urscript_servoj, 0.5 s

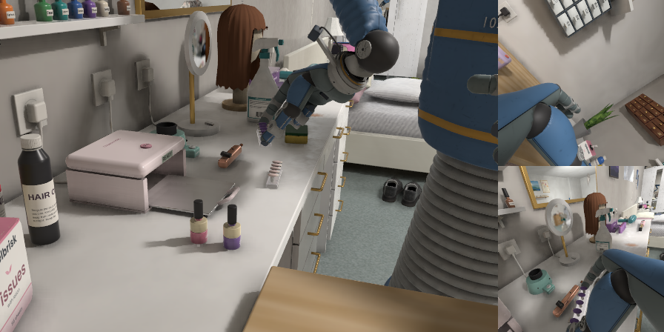R joints 103 0 46 96 88 97 40, 638 -182 865, 56 -29 -78, -44 -90 1, 58, tips 26 19 198, 27 134 200, 11 72 101, -19 69 91. L joints 121 55 3 130 -49 82 57, 633 365 1050, 73 -68 1, -68 -73 -1, 154, tips 26 17 196, 37 -167 199, 7 -168 200, -22 -169 194. Torso joints 277. Camera 1190 718 1169, -46 -82 -35, -88 48 2
servoj([1.7985, 0.0060, 0.8041, 1.6724, 1.5371, 1.6857, 0.7007]) # right
rq_move(159) # right
set_thumb([0.026, 0.019, 0.198]) # right
set_index([0.027, 0.134, 0.200]) # right
set_middle([0.011, 0.072, 0.101]) # right
set_ring([-0.019, 0.069, 0.091]) # right
servoj([2.1189, 0.9611, 0.0494, 2.2754, -0.8479, 1.4263, 0.9894]) # left
rq_move(0) # left
set_thumb([0.026, 0.017, 0.196]) # left
set_index([0.037, -0.167, 0.199]) # left
set_middle([0.007, -0.168, 0.200]) # left
set_ring([-0.022, -0.169, 0.194]) # left
set_torso([0.277])

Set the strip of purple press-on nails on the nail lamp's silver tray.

servoj([1.7058, -0.1416, 0.7990, 1.2051, 1.4939, 1.6499, 0.3779]) # right
rq_move(184) # right
set_thumb([0.026, 0.028, 0.197]) # right
set_index([0.027, 0.126, 0.200]) # right
servoj([2.1193, 0.9614, 0.0492, 2.2761, -0.8494, 1.4275, 0.9889]) # left
